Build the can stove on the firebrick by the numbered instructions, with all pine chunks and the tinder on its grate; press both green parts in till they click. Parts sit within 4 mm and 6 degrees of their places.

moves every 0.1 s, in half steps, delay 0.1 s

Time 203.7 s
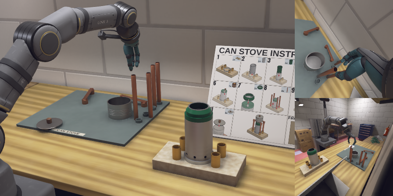C522 R482592558500600500521500598032t512517604i518561605m503562605e433547470

R502554499500500500500t500505500i500495500m500495500
R500548500i500495500m500495500
R500534500t500504500i500495500m500495500
Rt500503500i500495500m500495500
R502506499t500503501i500495500m500495500
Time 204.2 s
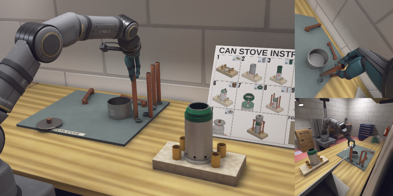C522 R483601558500600500521500598020t512522604i518555605m504555605e433548470

Rt500503501i500494500m500494500
Rt500504500i500494500m500494500
Rt500506500i500494500m500494500
Rt500502500i500499500m500494500
Rt501505499i500496499m500499499
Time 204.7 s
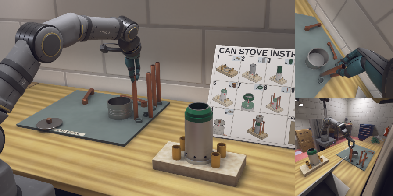C522 R483601558500600500521500598010t512525605i518549606m503547606e433548470

Rt501511496i499492497m500498498
Rt501515495i499490496m500497497
Rt501513496
Rt501514496i499490496m500495498
R500496500
